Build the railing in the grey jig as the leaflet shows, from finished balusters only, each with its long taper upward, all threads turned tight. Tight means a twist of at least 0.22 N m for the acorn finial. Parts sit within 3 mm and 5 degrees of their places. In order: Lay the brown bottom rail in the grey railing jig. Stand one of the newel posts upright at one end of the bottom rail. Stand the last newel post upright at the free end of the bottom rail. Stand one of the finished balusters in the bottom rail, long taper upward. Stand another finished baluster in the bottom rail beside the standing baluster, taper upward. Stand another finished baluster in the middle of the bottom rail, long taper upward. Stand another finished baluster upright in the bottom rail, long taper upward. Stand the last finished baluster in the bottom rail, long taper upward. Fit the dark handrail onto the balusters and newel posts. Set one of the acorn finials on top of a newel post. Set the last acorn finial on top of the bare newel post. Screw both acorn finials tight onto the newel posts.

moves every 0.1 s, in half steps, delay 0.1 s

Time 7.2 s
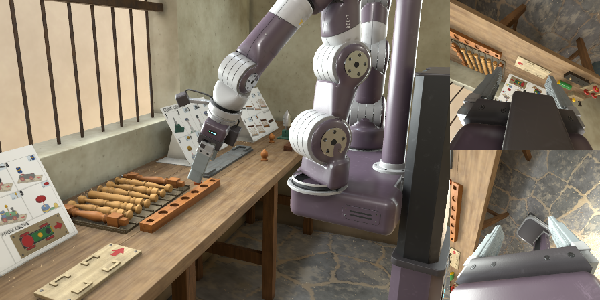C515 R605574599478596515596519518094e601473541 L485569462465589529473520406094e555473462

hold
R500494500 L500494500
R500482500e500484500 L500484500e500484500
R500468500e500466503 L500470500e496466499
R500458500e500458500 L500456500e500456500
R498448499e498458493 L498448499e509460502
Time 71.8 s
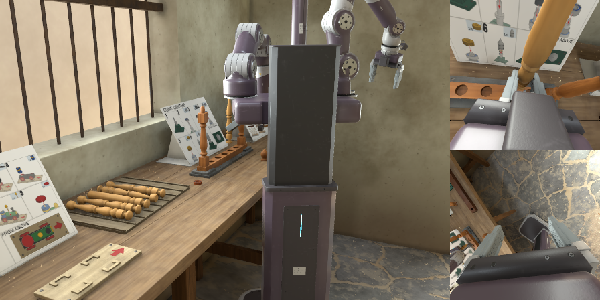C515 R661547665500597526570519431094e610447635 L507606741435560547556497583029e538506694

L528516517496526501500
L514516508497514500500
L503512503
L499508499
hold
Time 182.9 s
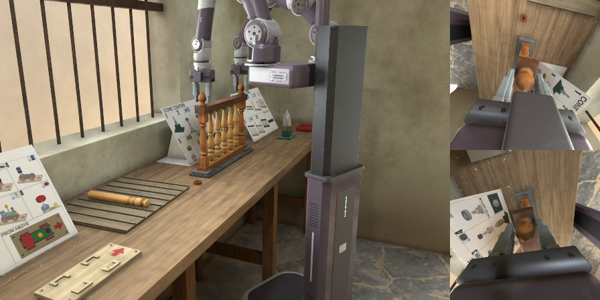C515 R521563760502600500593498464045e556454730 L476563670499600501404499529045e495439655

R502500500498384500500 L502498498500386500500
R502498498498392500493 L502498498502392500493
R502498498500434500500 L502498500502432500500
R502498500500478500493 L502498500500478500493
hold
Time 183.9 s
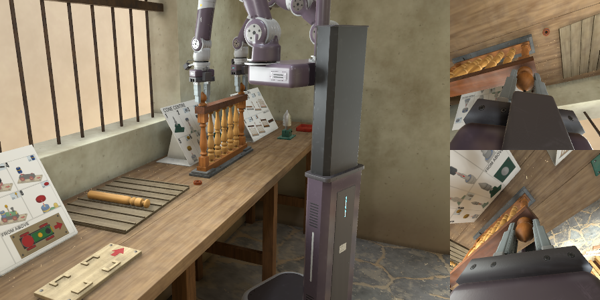C515 R522564760502600500584498554034e556454730 L476563670499600500420499440034e495440655

R502498498502612502500 L502498498498612500500
R502498500502616500500 L502498498500616500500
R502498498500616502500 L502498498500616502500
R502498498502616502500 L502498498500614502500
R500498500502614502500 L502498500500614502500
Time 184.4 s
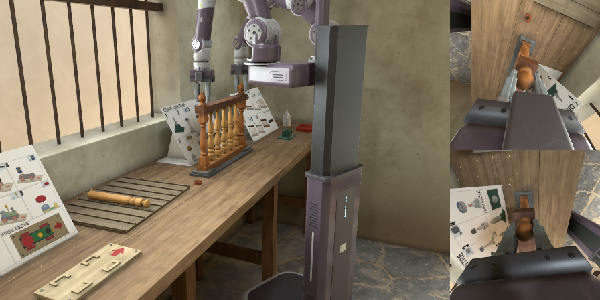C515 R522564760502600499590498457034e556454730 L476563670500600501407499537034e495439655

R500498500502614502500 L502498500500616502500
R500498500502614502500 L500498498500616502500
R500498500502616502500 L500498498500614502500
R502498502502614502500 L502498500500614502500
R502498502504616502500 L502498500500616500500
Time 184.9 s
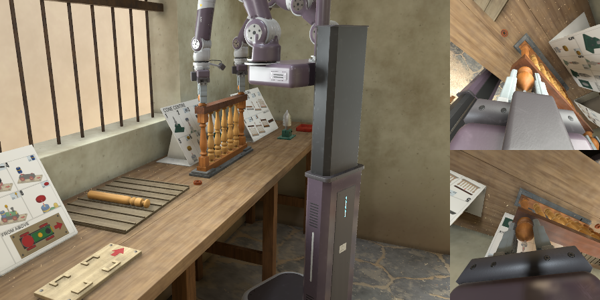C515 R521564760502600499502499400034e556455730 L476563670500600501491499600034e495439655

R502498500504614500500 L502498500500614500500
R502498500504614500500 L502498498500614500500
R502498500504616500500 L502498498500616500500
R504498500502614500500e498502498 L502498500498614500500e495498507
R504498500502616500500 L502498500498616502500
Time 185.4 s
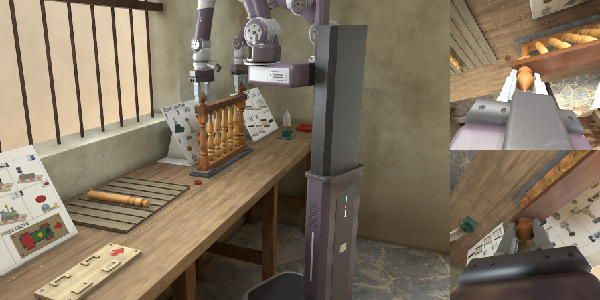C515 R521564760501600500412501453034e556454730 L476563670500600501585499553034e495440655

R504498500502616500500 L502498500500616502500
R504498500500616500500 L500498500500616502500
R504498500500616500500 L500498500500616502500
R504498500502616500500 L500498500500616502500
R504498498502614500500 L502498500500614502500
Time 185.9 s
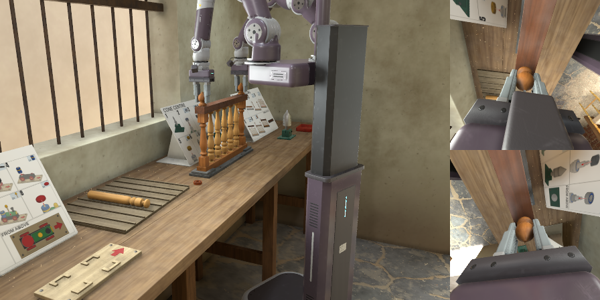C515 R521564760501600500419501559034e556454730 L476563670500600500585500447034e494439656

R502498498500616500500 L502498500500616502500
R502498498500616500500 L502498500500616502500
R504498500502616500500 L502498500500616502500
R504498500502606500500 L502498500500606502500
R502498500502566500500 L504498500500564500500
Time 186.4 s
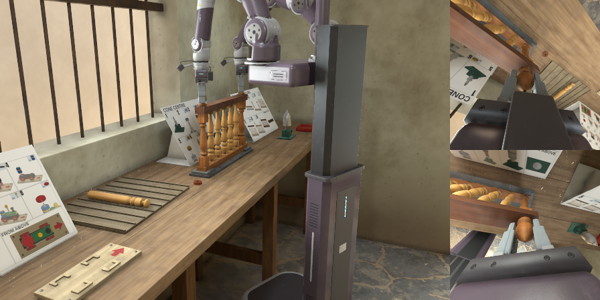C515 R522564760502600500516500599034e556455730 L476563670499600499490499400034e494439656

L504498500500524500500
hold
hold
R504498500502500502511 L502498500500500500511
hold
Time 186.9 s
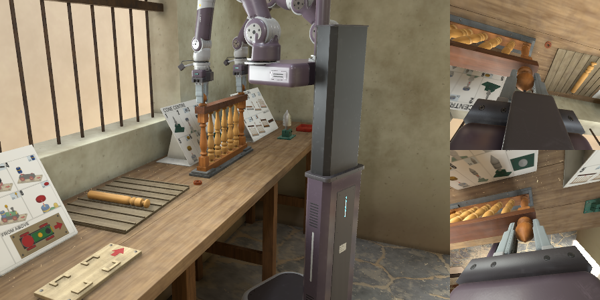C515 R521564760503600499544500590034e556455730 L476563670499600500462499408034e494439656

R502498500
hold
R502498498500478500500 L504498498500476500500
R502498498500432498500 L504498498502430500500
R502498500500398498500 L502498498502398500500
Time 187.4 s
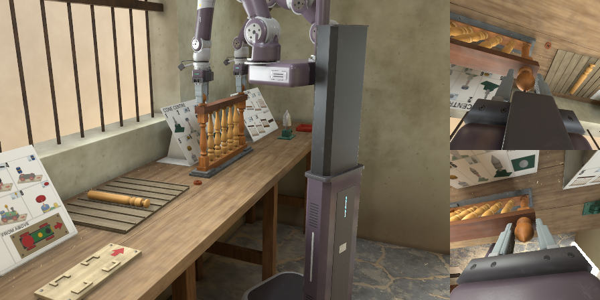C515 R521564760502600500538499593045e556455730 L476563670499600500469499405045e494439656

R502498500498386500500 L502500498500388500500
R502498500498384500500 L502500498500384500500
R502498500498386500500 L502498498500384500500
R502500498498386500500 L502498498502386500500
R502500498498384500500 L502498500502386500500
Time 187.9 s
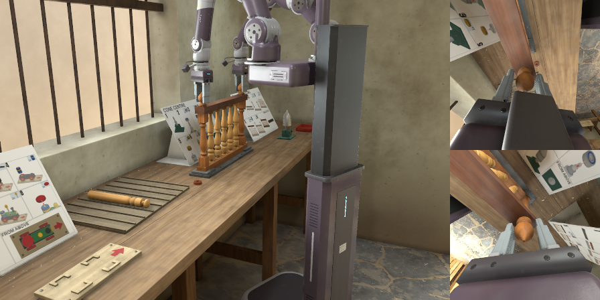C515 R521564760502600500438501579045e556455730 L476563670500600499567500426045e494439656

R502498498500384500500 L502498500500386500500
R502498500500384500500 L502498498500384500500
R502498500498386500500 L504498498502386500500
R502498498498386500500 L504498500502386500500
R504498498500384500500 L504498500500384500500
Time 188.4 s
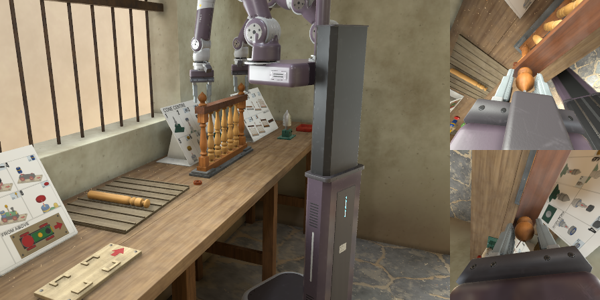C515 R521564760501600500402501480045e556455730 L476563670500600500596500526045e494439655

R504498498500386498500 L502498498500386500500
R502498498498386498500 L502498498502384500500
R502498498498386500500 L502498500502384500500
R502498500500384500500 L504498500500384500500
R502498500500384500500 L504498500500386500500
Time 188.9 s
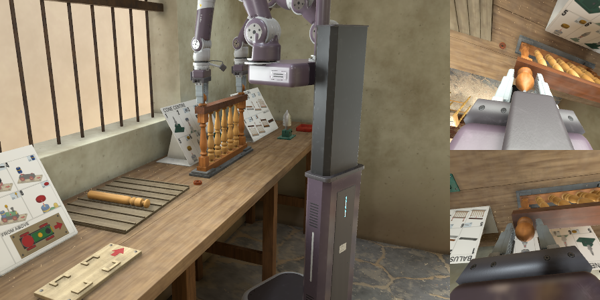C515 R521564760502600499474500403045e556455730 L476563670499600501519499598045e494439655

R502498498498384500500 L502498500502386500500
R504498498498386500500 L502498500502386500500
R504498500500384500500 L502498500502384500500
R504498500500386500500 L502500500502384500500
R502498498500386500500 L502500500500386500500
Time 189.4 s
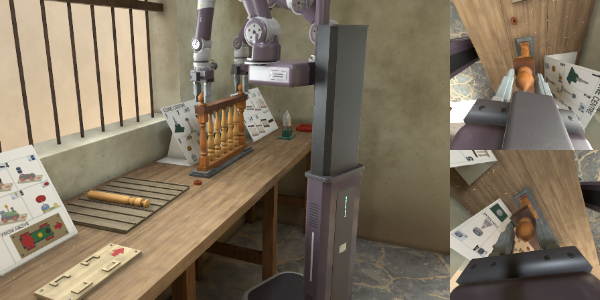C515 R521564760502600499576498435045e556455730 L476563670499600501420499560045e494439655

R502498500500386500500 L502498500500386500500
R502498500500386500500 L502498500500386502500
R504498500498384500500 L502498498500386502500
R504498500498408500493 L502498498502408500493
R502498500500454500500 L502498498502452500500
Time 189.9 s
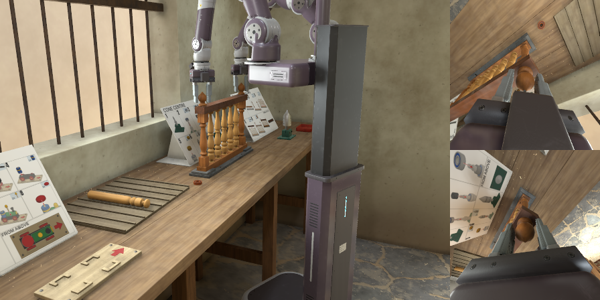C515 R522564760502600500592498538045e556455730 L476563670498600500410499456045e495440656

L502498500500488500493
R502500498500500500493
L502498500500502500493
R502500498500500500493
L502498500500500500493
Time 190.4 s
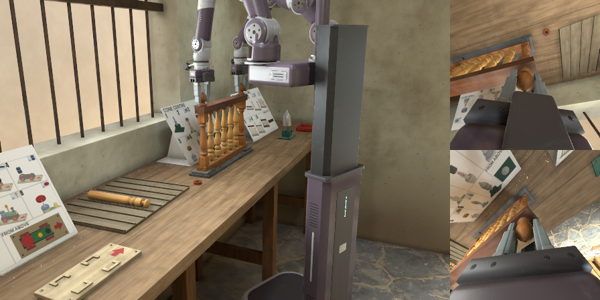C515 R521564760502600500583498556034e556455730 L476563670499600500421499439034e495440656

R504500500500500500493 L504498500500500500504
R504500500500522500504 L504498498500522500500
R502500498500570500500 L502498498500568500500
R502500498502604500500 L502498500498602500500
R502500498502614502500 L504498500498614500500
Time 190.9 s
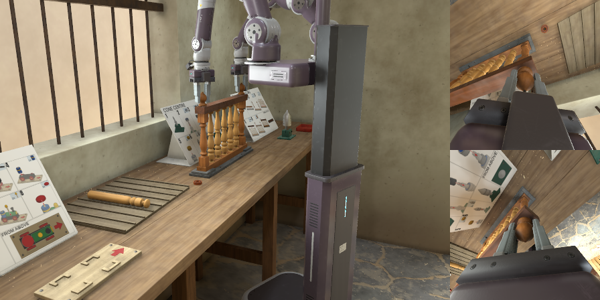C515 R521564760503600499594498535034e556455730 L476563670499600501409499459033e495440655

R502500500502614502500 L504498498500616502500
R502500500502616500500 L502498498500616502500
R502500498502616500500 L502498498498614500500
R500500498502614502500 L500498500498614500500
R500500500502616502500 L502498500500616500500
